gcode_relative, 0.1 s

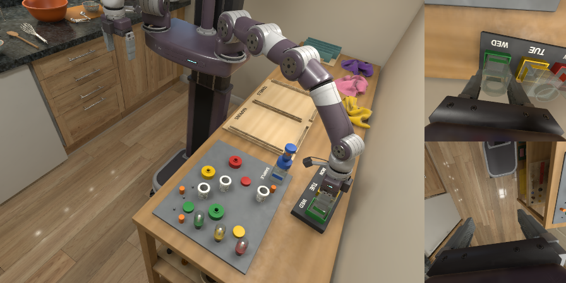R 326 -126 1196, 0 0 -100, 0 100 0, 94. L 314 730 966, 2 16 -99, -99 13 0, 54. Base. Camera 940 590 1641, -65 -31 -69, -52 85 10

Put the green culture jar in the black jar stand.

T2 G91 G1 X0.0 Y0.0 Z0.0 A0.0 B0.0 C0.0 S47.6
